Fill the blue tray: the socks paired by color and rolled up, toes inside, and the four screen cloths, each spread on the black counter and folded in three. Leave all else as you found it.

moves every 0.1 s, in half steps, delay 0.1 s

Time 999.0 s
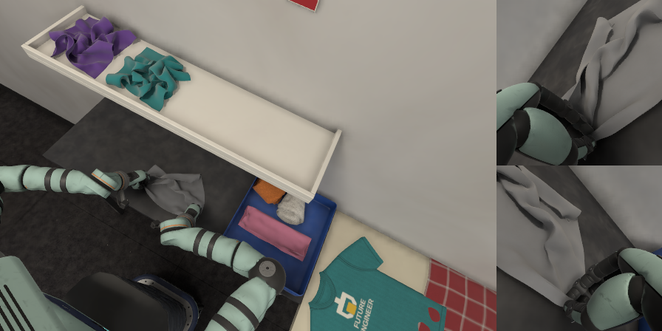C562 R478735319500600500543500590000t514537602i517548604m504547604e531669264 L430734348500600500438500421000t513464602i517453604m503451604e341683326

R509458482504496499500 L507458471503490497500t501490497
R509460482503496497500 L507462474503490497500m500502499
R504476489i500492497 L503474485t501490496
R502490496 Lt501489496i499510496m500503499
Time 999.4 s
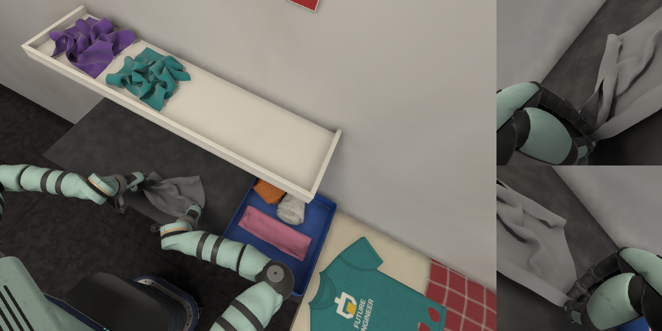C562 R480726316502600503540497591000t514537602i517548604m504547604e535664261 L432726342502600503444503417000t514464603i518453605m503451604e343682327

hold
hold
hold
hold
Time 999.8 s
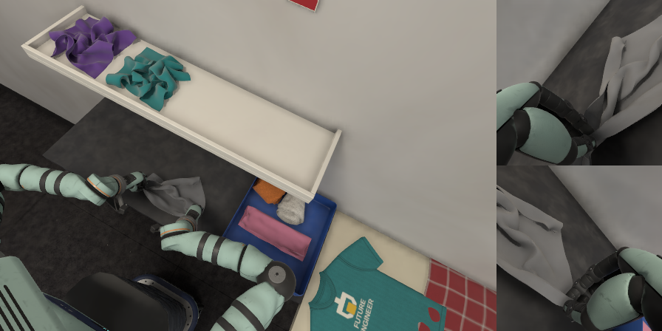C562 R480725316502600503540497591000t514537602i517548604m504547604e535663261 L432725342502600503445503417000t514464603i517452605m503451604e343682327

hold
hold
L500498497
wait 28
R510468499506498498500e510478494 L510468499505502496500
R520440502510494497500e520460483 L518438500510502494500
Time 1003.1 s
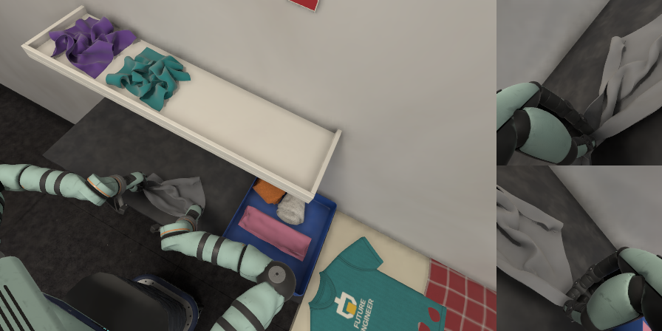C562 R480725316502600503540497591000t514537602i517548604m504547604e535663261 L432725342502600503444503417000t514464603i517452605m503451604e343682327

R525430502512494495500e520458478 L521428500510502494500
R525428502512494495500e521460475 L524428501510504494500
R524430501512494495500e519462473 L524430501510504494500
R524432503512494495500 L520432502509502492500
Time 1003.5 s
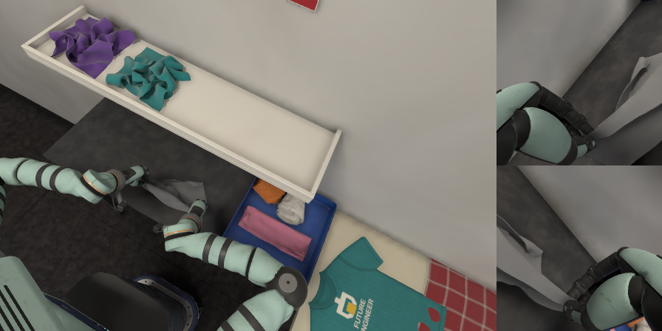C562 R485712317504599511536488593000t514537602i517548604m504547604e540654256 L436711343507599510443512419000t514464603i517452605m503451604e346677330

R522440508518496493500 L519438507514502488500
R522446510524500491500 L522446513521500485500
R523450515526500491500 L520450515523500484500
R521450516526500491500 L520450515523500484500
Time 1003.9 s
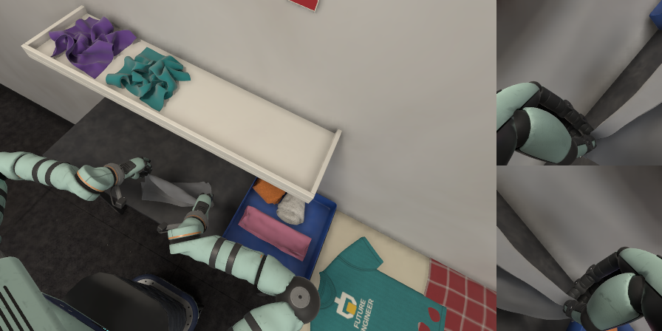C562 R491697320510596527532471590000t514537602i517548604m504547604e544648250 L442697346517596523444528422000t514464603i517452605m503451604e349673332

R522452513526500491500 L520452515523500484500
R522452513526500491500 L522452513523500484500
R523452515526500491500 L522452513523500484500i500511496
R523454515526500491500e507492486 L521454516523500484500e511500504
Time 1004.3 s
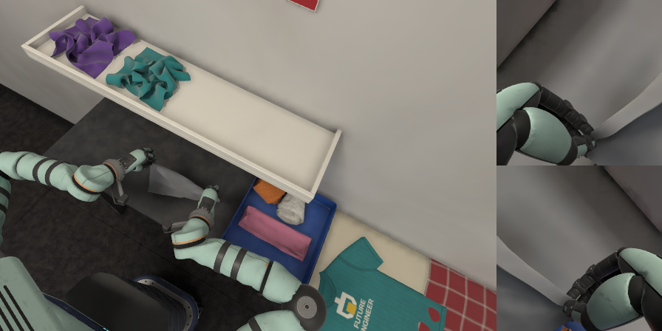C562 R496688324515589543530454584000t514537602i517548604m504547604e546647247 L446688350527589536448545427000t514464603i517452605m503451604e351674333

R521462516525500489500 L520462517523500484500
R518470519524500491500 L518470519521500485500m500503499
R517476520525500492500 L517474520521500485500i498511496
R517476520525500492500 L517476520521500485500
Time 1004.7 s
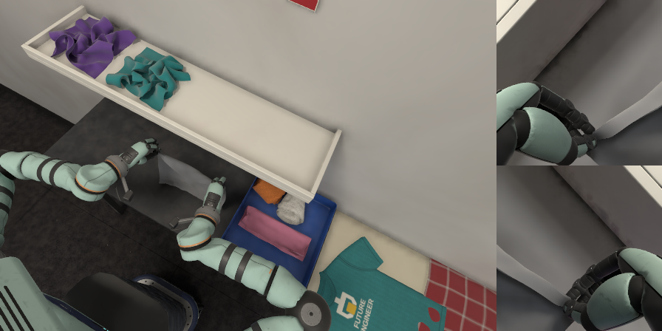C562 R501679328521578559526438574000t514537602i517548604m504547604e547647245 L451679354536578550454562436000t514464603i519453605m503452604e353675333

R518476519524500491500 L517476520521500485500t500489495
R518476519524500491500 L517476520521500485500m501502499
R520476520525500492500 L517476520521500485500
R517478520523500494500e500506503 L518478519520500486500
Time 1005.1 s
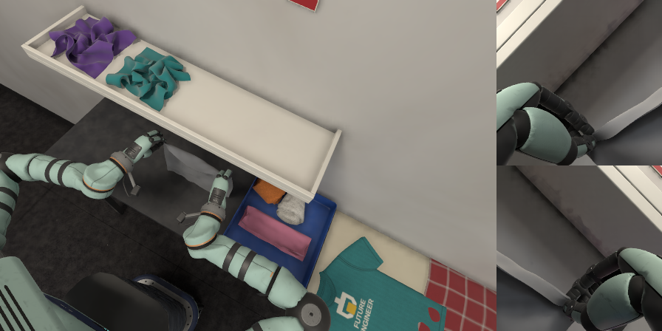C562 R505674334526565571522424561000t514537602i517548604m504547604e548650244 L455674360544565562462576447000t513464603i517453605m503453604e355678333

R509486511515500496500 L512486511514500491500
R501492502 L501492502m500503499
R500496497502500499500
L497496497
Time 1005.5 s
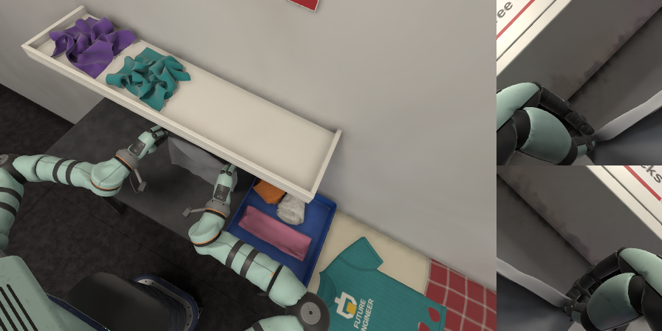C562 R507671337528556578519417553000t514537602i517548604m504547604e548651244 L458671363548556567467583455000t513464603i517453605m504452604e356680333

hold
hold
hold
hold
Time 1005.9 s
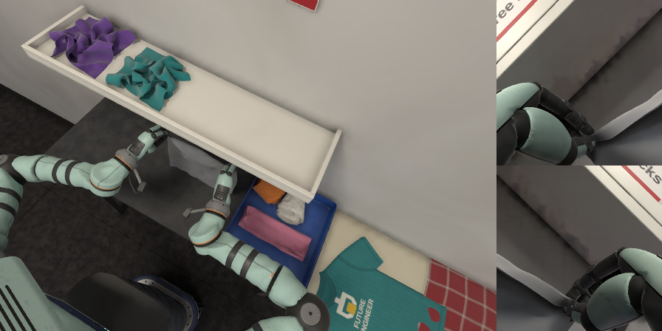C562 R507671337528556578519417553000t514537602i517548604m504547604e548651244 L458671363548556567467583455000t513464603i517453605m503453604e356680333

L499498498
hold
L499496498
R499496498
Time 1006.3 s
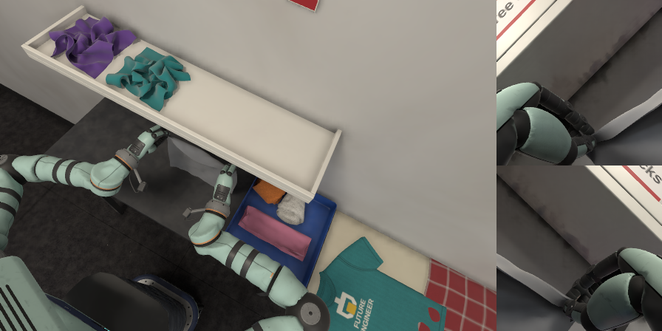C562 R507671337528556578519417553000t514537602i517548604m504547604e548651244 L458671363548556567467583455000t513464603i517453605m503453604e356680333

hold
hold
hold
hold
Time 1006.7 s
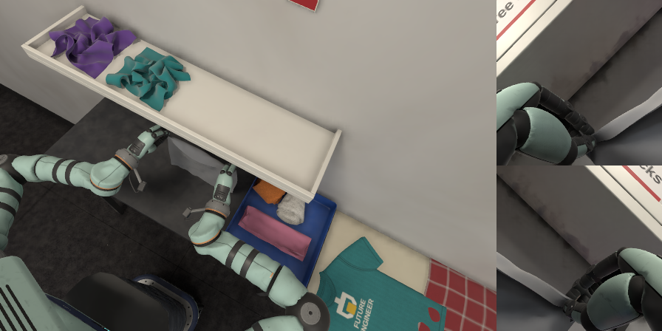C562 R507671337528556578519417553000t514537602i517548604m504547604e548651244 L458671363548556567467583455000t513464603i517453605m503453604e356680333

hold
hold
hold
hold
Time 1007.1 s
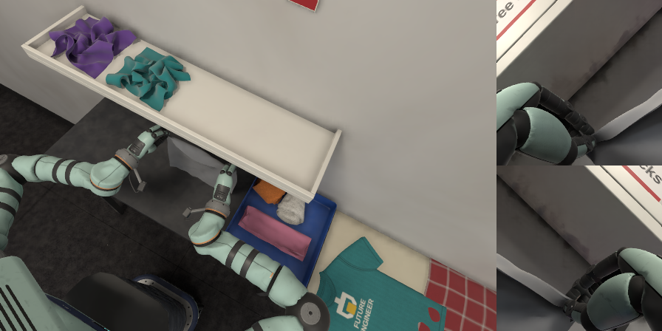C562 R507671337528556578519417553000t514537602i517548604m504547604e548651244 L458671363548556567467583455000t513464603i517453605m503453604e356680333

hold
hold
hold
hold
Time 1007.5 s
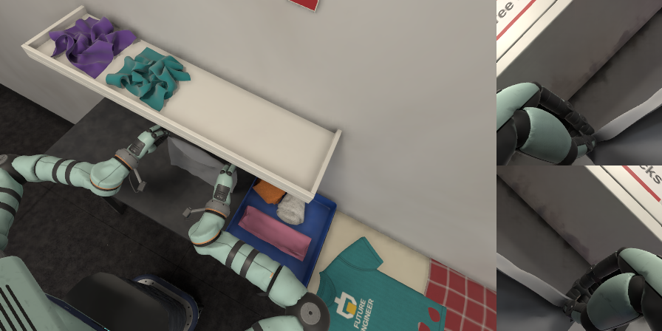C562 R507671337528556578519417553000t514537602i517548604m504547604e548651244 L458671363548556567467583455000t513464603i517453605m503453604e356680333

hold
hold
hold
hold
R515500524506500498500 L515500524505500496500e511496504
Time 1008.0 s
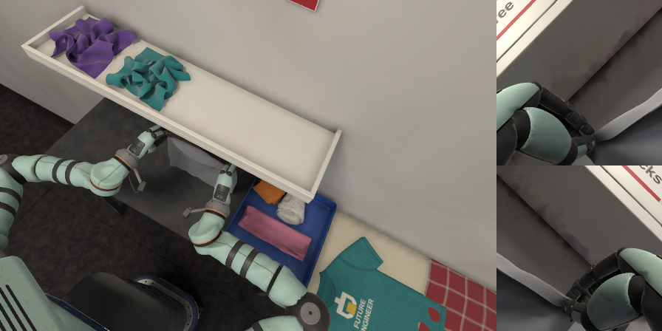C562 R507671337528556578519417553000t514537602i517548604m504547604e548651244 L458671363548556567467583455000t513464603i517453605m503453604e356680333

R530502551512500495500 L531502552509500492500e524498506
R534504563512500495500 L537504563512500493500e531504506
R535504560512500495500 L535504560510500494500e531506506
R526500546509500498500 L526502546506500495500
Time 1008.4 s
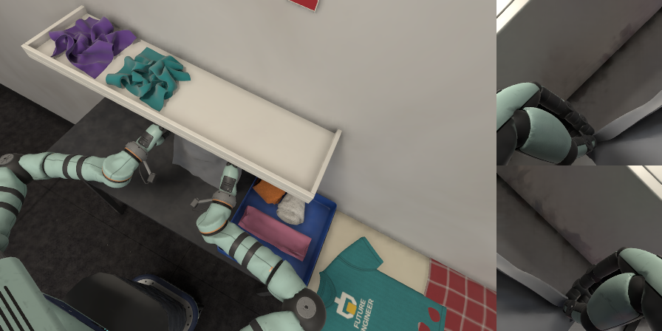C562 R513672346529550581517414547000t514537602i517548604m504547604e546652247 L463672373550550571471587460000t513464603i517453605m503453604e360680334

R517500533 L517502533
R515500527 L513500525
R515500527 L513500525
R516500528e489498517 L516500528
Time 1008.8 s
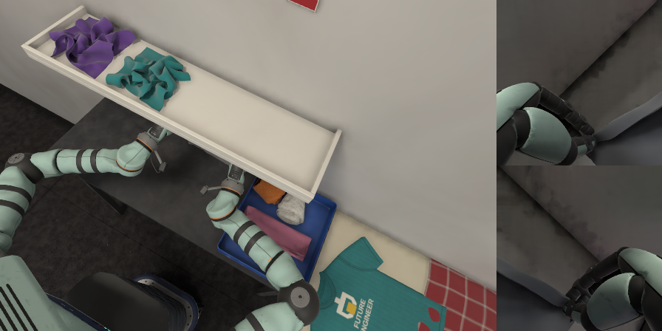C562 R518673356530547583516412544000t514537602i517548604m504547604e544654251 L469673383551547572473588462000t513464603i517453605m503453604e366681335

R516500528e487496519 L516502528
R515502527e487502519 L515502527
R512500524e489504515 L513500525
R509502514e492506512 L507502515
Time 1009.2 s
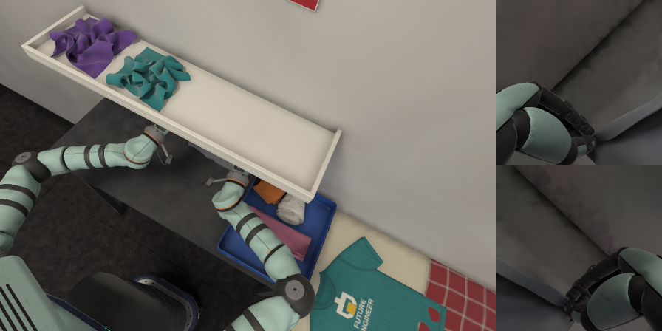C562 R521674362530547583516412544000t514537602i517548604m504547604e542653254 L472674389551547572473588462000t513464603i517453605m503453604e370680336

R501504502e495506507 L501504502
R496510493e498508501 L496510493
R494514487498500501500 L494512487498500501500
R493516485 L493516485497500503500
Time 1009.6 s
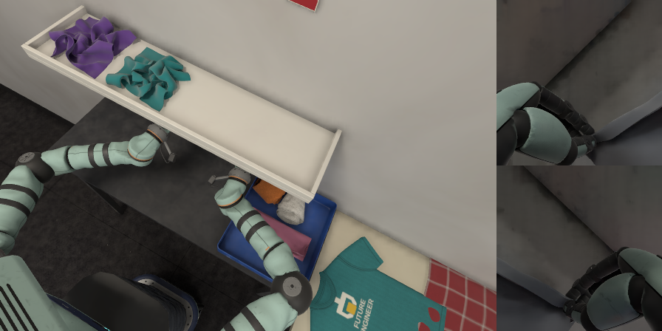C562 R522676364530547583516412544000t514537602i517548604m504547604e541654255 L473676391551547572473588462000t513464603i517453605m503453604e371681335

R493516485497500500500 L493516485497500503500
R493516485496500501500 L493516485
R493516485496500501500 L491518486497500503500e492504499
R488522479493500504500 L488522476494500505500e487500500
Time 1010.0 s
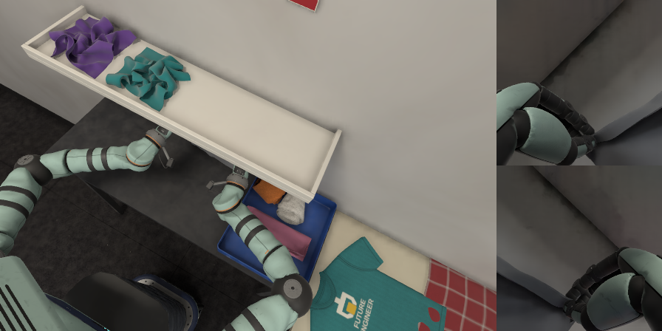C562 R521680361529549582517413546000t514537602i517548604m504547604e542657254 L472680388551549571472587460000t513464603i517453605m503453604e369683334

R483526470488500505500 L484524469491500508500
R482528466485500504500 L482526466486500509500
R483528464485500504500e503498495 L482528466486500509500
R482528466485500504500 L483528467486500509500
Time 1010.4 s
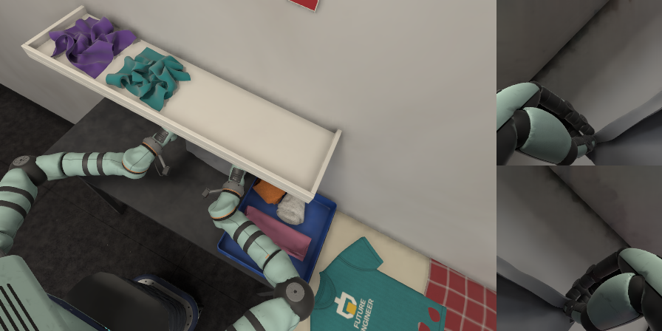C562 R518687356528556578519417553000t514537602i517548604m504547604e544658252 L468687382548556567467583454000t513464603i517453605m503453604e365684334

R483528467484500506500 L483528467488500510500
R483528467484500506500 L483530467488500510500
R483528467487500506500 L484528466486500509500
R482530466487500506500e502504496 L483528464486500509500e487500497
